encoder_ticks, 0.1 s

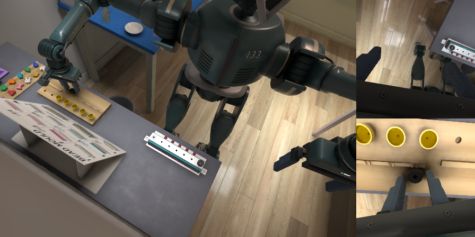R joints 105 109 -117 106 -99 79 -9, 262 -553 39, 0 0 -100, 15 -99 0, 35. L joints 128 49 -98 98 118 -107 51, 416 241 359, 0 1 -100, 0 -100 -1, 110. Torso joints 363. Base. Camera 635 -37 773, -50 -6 -86, -34 93 13
3240,3293,716,3259,925,2949,1941,35,3503,2606,934,3160,3385,827,2629,110,363,0,0,2048

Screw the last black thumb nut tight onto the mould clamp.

3237,3290,710,3256,925,2938,1942,35,3503,2607,934,3160,3385,827,2629,110,363,0,0,2048
